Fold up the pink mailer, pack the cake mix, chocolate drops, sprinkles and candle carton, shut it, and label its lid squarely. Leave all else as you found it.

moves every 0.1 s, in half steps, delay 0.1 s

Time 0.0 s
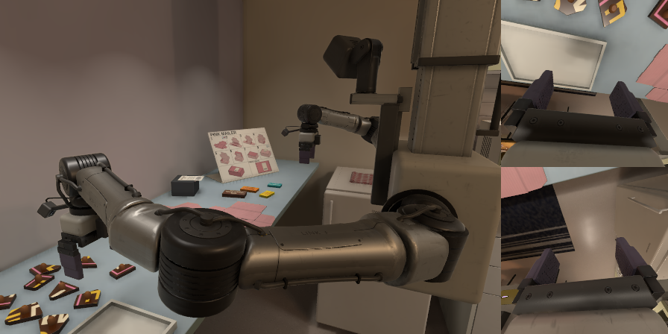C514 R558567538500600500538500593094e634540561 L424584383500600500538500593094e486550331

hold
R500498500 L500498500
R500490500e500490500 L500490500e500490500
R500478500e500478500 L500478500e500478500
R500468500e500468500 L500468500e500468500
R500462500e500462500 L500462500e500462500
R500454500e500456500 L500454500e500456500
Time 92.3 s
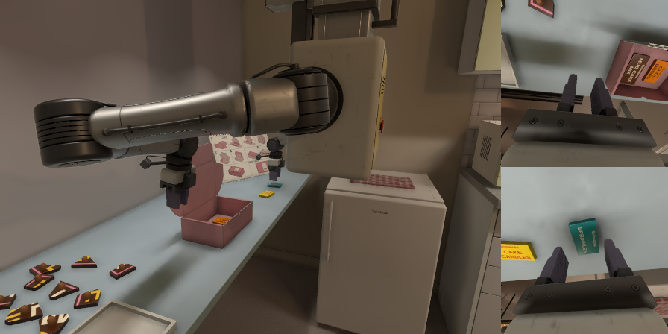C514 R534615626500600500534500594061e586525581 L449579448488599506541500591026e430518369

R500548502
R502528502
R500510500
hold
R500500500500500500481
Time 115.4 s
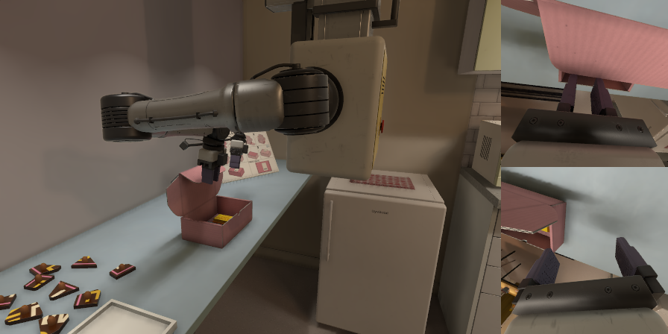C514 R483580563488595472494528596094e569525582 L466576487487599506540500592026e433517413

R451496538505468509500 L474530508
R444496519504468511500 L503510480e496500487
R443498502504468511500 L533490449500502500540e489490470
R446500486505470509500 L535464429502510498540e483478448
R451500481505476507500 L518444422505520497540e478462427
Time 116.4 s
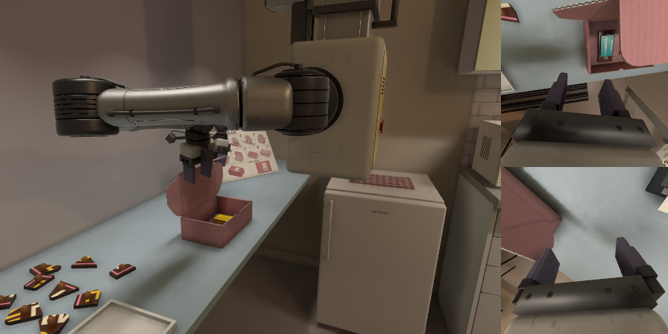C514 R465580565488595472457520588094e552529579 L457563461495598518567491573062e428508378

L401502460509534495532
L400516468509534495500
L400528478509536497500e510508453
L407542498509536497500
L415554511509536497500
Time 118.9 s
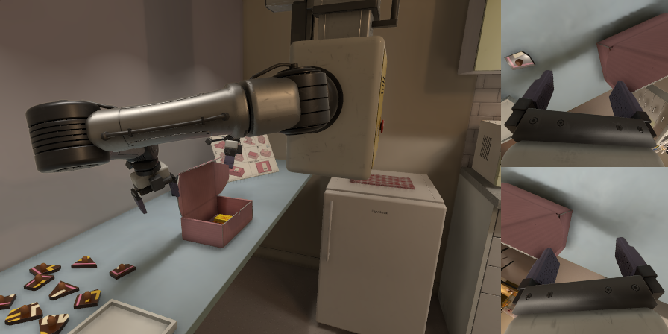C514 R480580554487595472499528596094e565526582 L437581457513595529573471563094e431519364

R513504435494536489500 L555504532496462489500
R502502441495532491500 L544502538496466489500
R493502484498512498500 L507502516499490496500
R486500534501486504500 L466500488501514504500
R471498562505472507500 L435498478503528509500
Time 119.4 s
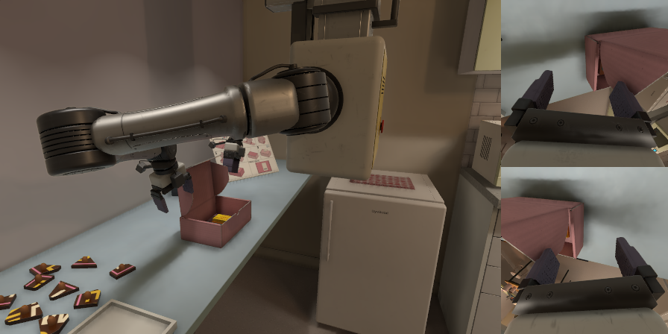C514 R480581547487595471514530594094e564528581 L442581461513595529561470573094e431521368

R462496564505470509500 L428496483504530511500
R472498542503480507500 L451498491503520507500e499488492
hold
hold
L500500500
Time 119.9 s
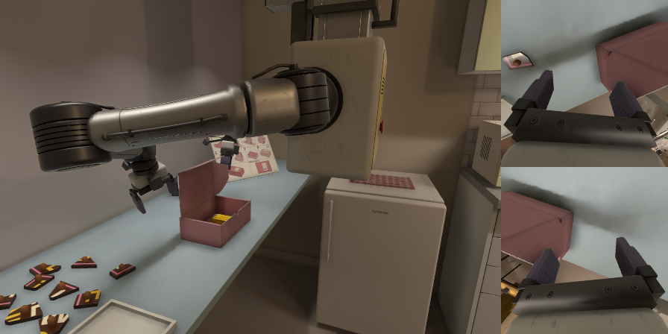C514 R475581556488595472498528596094e561528581 L432581459513595529572471563094e431519366

R496500499 L498500502500498500500
R484500489499510496500 L499500516498488498500
R469500478497520493500 L501500531497476493500
R470500472497528491500e467502494 L504500535495468491500
R481502470495532491500e474500496 L511502532495466491500
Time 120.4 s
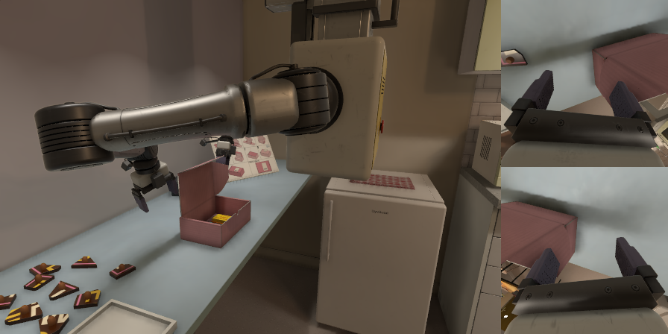C514 R471581553488595472509529595094e557529580 L432581463513595529563470571094e430519369

R491502470495532491500 L518502527495468491500
R499502471495530491500 L521502522497470491500
R501500472497524493500 L519500520497476491500
R501500474497516495500 L517500517499484494500
R501502480498508498500 L517500509500492498500
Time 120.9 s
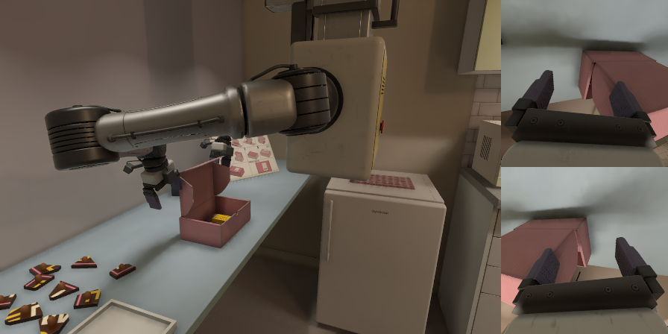C514 R469581545488595472537530588093e554530579 L437581469513595528539469587093e430521376

R511502486 L520500500
R528504479 L534504492
R545508473 L551508485
R559518466 L567518479e502506486
R567528463 L573528476
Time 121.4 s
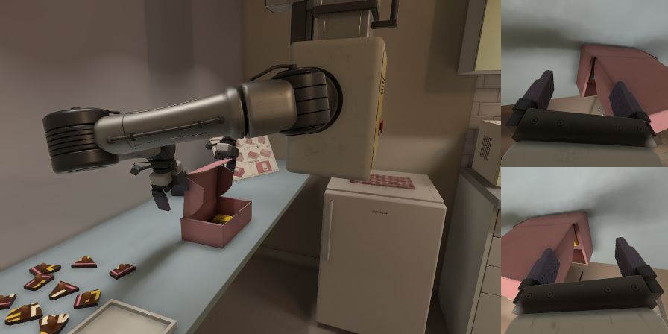C514 R476582542487595473538530587093e558529580 L444582466512595529537469587093e430522374

R567540463 L573538476
R563548462 L571548478
R555556465 L562556482
R548560470 L553558485
R537556474 L544556490
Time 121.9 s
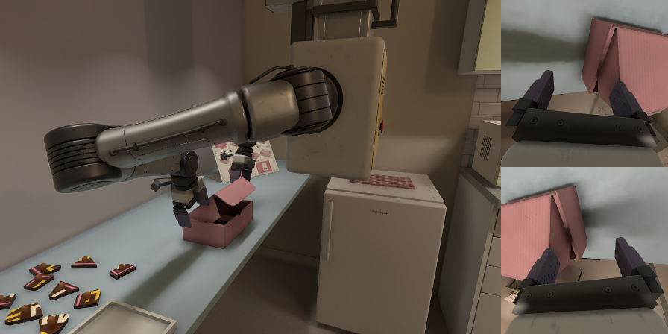C514 R492593535487595473538530587093e570531581 L460593460511595529537469587093e432528370

R528550479 L534550492
R518532491 L520532491e504514501
R511510506498496500500 L504512487
R501484531500488502500 L477484478500512502500
R491466549503480505500 L458466472501520506500
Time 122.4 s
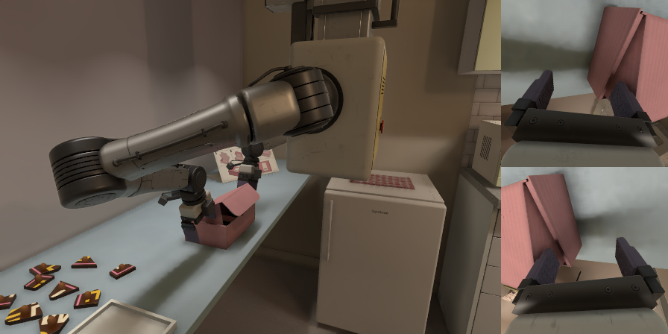C514 R498600536488595471535531589094e575532580 L463600455512595529540468586094e433532367

R489472537503486505500 L467472482501516504500
hold
R502502500500498500500
hold
R500500500
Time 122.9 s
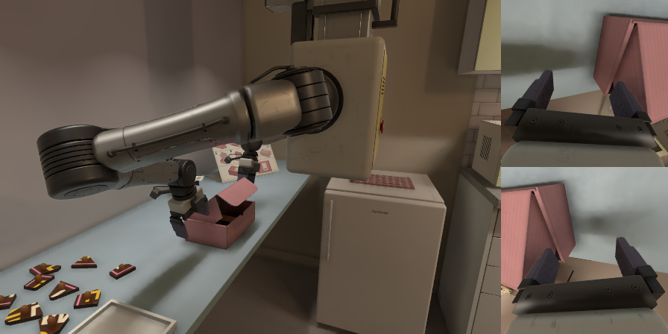C514 R496596541488595472528531591094e576530581 L459596453513595529547469583094e433528364

hold
hold
L500500498
hold
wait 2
L498480512500512502488
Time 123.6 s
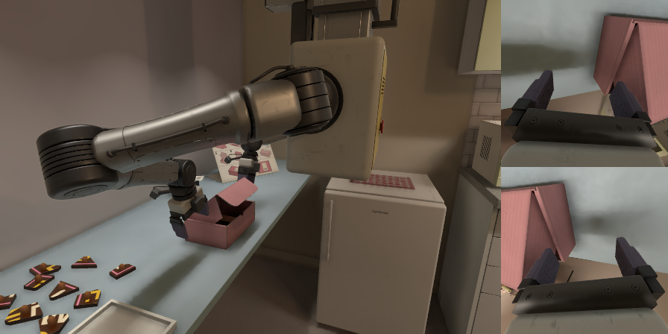C514 R497596541488595472528530591094e576530581 L459596452513595529547469583094e433528364

L494460521499524504500
R500500502 L491446529497532504500
L493444529497536504500
L493442529497536504500e487456538
L493442529497536506500e489454541
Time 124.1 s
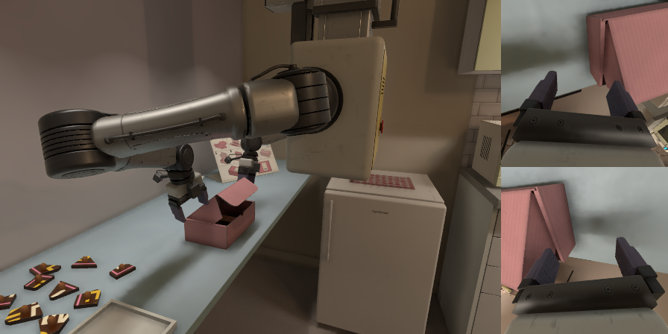C514 R497596541488595472528530591094e576530581 L458585459516596524567472569082e430519372

L494444532497536506500e491460541
L500452533497536504500e493466541
L506462534497538504500
L510470534499538504500
L518478536499536504500
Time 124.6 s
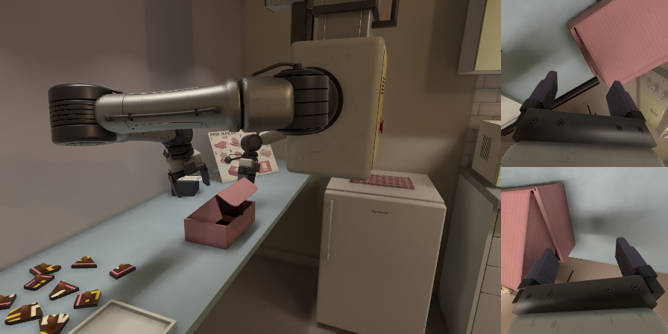C514 R497596541488595472528530591094e576530581 L458572467519597515588476542082e428510384

L524486535497536504500
L530496536497536504500
L534504538497536506500
L540514539497536506500
L544520540497536504500
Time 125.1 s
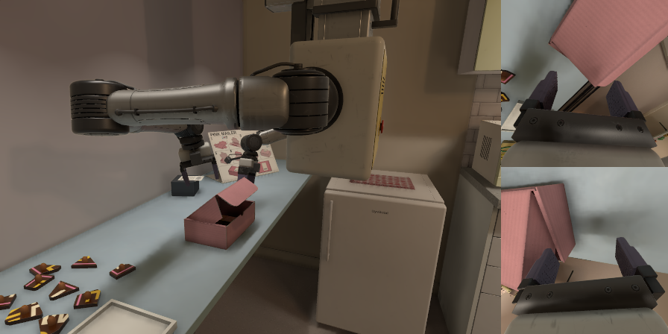C514 R497596541488595472528530591094e576530581 L465570477519598506598481510082e430510401

L548522541497536504500e516508570
L548522541499536504500e518506568
L548524541499536504500e522508569
L546524539497534504500
L544520536497532504500
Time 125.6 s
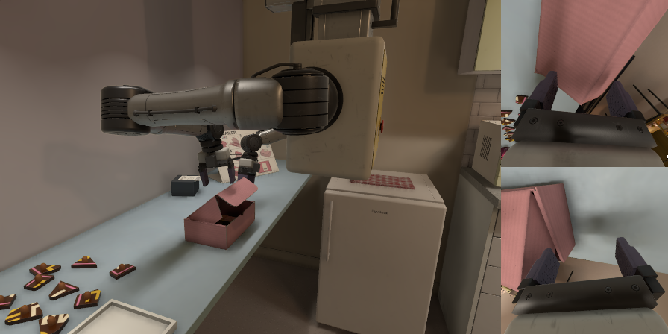C514 R497596541488595472528530591094e576530581 L478576488516599498596484477082e435513420

L537518531499528504500
L521510518500518502500
hold
L500500500
L500500500
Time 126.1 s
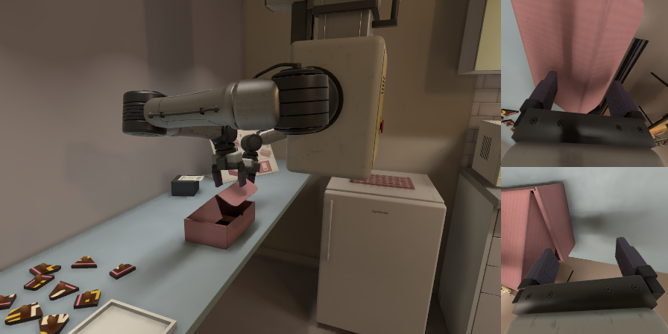C514 R497596541488595472528530591094e576530581 L484579493513599495591485461082e439514427

L500504500
L498524500
L498542500
L504540499501500504500
L506528499506500511493
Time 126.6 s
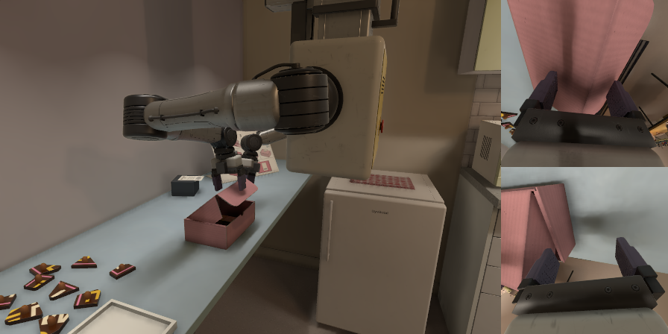C514 R497596541488595472528530591094e576530581 L484585493513599495591486461082e440518427

L502520498509500518500
L498516500508500522484
L493512503510498524500
L491510505510500524475e507482517
L491508503510500524500
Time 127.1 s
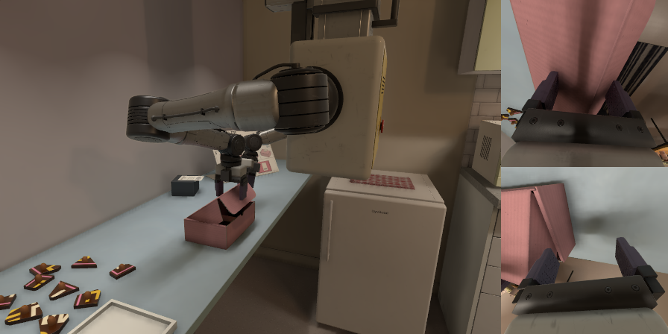C514 R497596541488595472528530591094e576530581 L484590494495600503592506462070e441516431

L493508503510500524490
L493508503510500524492
L491508503508500522500
L496504501506500513500
hold
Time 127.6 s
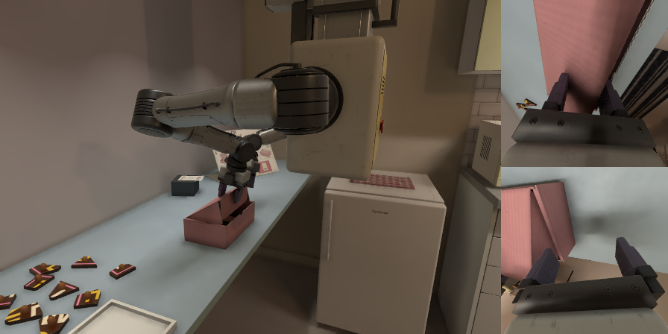C514 R497596541488595472528530591094e576530581 L482591494474596511588528463050e443514435

hold
hold
R492502511507494505460 L502508498498500498500
R484504524516488513460 L507514497
R479506529521484518460 L511524496498500498500
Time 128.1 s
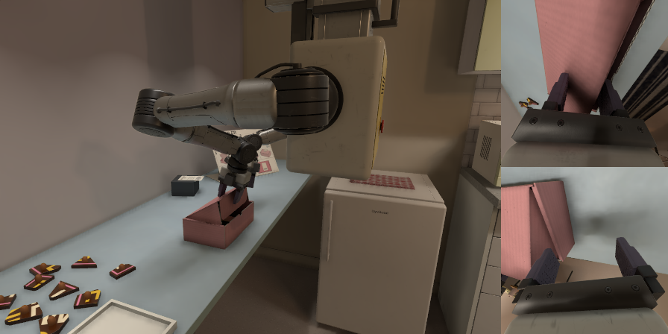C514 R495597542486596475524528593094e576530581 L483592494474596511588528463050e443515435

R478508531525482519460e496494501 L513530496499500496507
R476508532525482519460 L513530496495500485500
R474504534525482521460 L513528494490500476500
R474506534525480521460 L511524496490500474500
R476506534525480521462 L507518497490500476500
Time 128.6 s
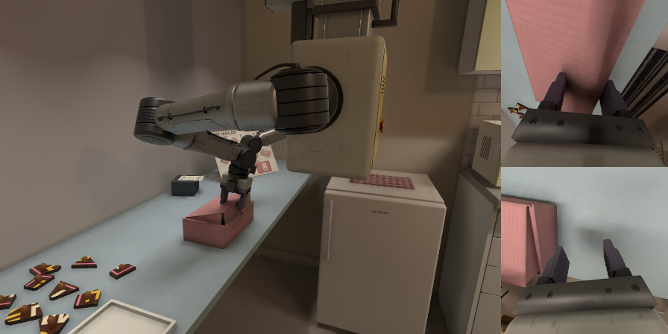C514 R489598551471596493504508600049e575529581 L486599493485599507591517462057e443521433

R476506532525482521500 L507514497492500478500
R476504532525482519500 L507514497493500481500
R474506530525482519500 L505518497494500487500
R474506530525482521500 L502520498
R476506530525482521500 L502516498
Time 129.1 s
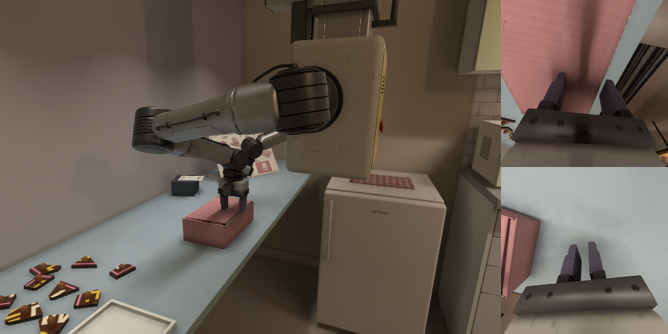C514 R482600560454589509487484598016e576531580 L487602493500600500592500461057e443526431

R476504532525480521500 L502504498500500500463
R476504532525480519500 L498476498e494480499
R476502530525482519500 L488450500e487460494
R472502530525482521500 L453448502
R474502530525482521500 L422462503
